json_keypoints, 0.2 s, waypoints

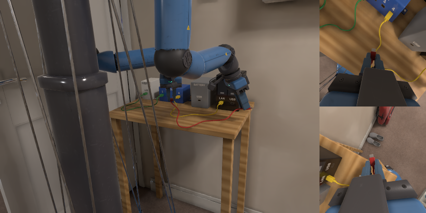R 406 -325 77, 25 -32 -91, -78 -62 1, 15. L 398 0 82, 36 19 -91, 47 -88 0, 15. Base. Camera -493 -494 369, 80 51 -31, 52 -85 -6
{"right": {"points": [376.7, -285.9, 186.5, 419.7, -314.1, 76.7, 392.7, -335.6, 77.1]}, "left": {"points": [355.0, -23.6, 191.2, 406.0, -15.5, 81.5, 389.8, 15.0, 81.6]}, "base": [0.0, 0.0, 0.000]}

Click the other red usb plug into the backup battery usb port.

{"right": {"points": [386.9, -285.6, 190.6, 430.8, -307.4, 80.6, 418.7, -323.3, 80.7]}, "left": {"points": [384.2, -34.3, 190.6, 434.8, -33.2, 81.3, 430.1, -13.7, 81.2]}, "base": [-0.1, 0.0, 0.000]}
